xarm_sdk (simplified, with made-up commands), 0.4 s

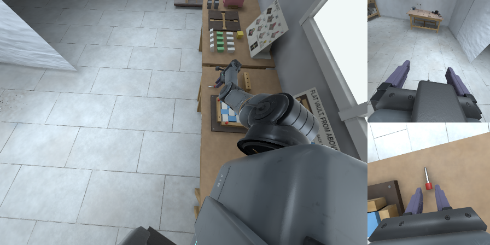R 251 -766 40, 30 13 -95, 38 -92 -1, 32. L 566 425 578, 88 31 -35, 32 -95 -2, 94. Base. Head -62 69. Camera 186 -49 875, 17 -32 -93, -88 -47 0
right.set_servo_cartesian([251.1, -766.5, 40.0, -179.5, -19.0, 22.2])
right.set_gripper_position(291)
left.set_servo_cartesian([566.2, 425.4, 577.9, -176.7, -69.5, 15.8])
left.set_gripper_position(850)
base.move(0.0, 0.0, 0.0)
head.move(-62.0, 68.8)

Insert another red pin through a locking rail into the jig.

right.set_servo_cartesian([252.2, -766.1, 19.9, -180.0, -19.2, 21.0])
right.set_gripper_position(1)
left.set_servo_cartesian([566.2, 425.1, 577.9, -176.8, -69.5, 15.8])
base.move(0.0, 0.1, 0.0)
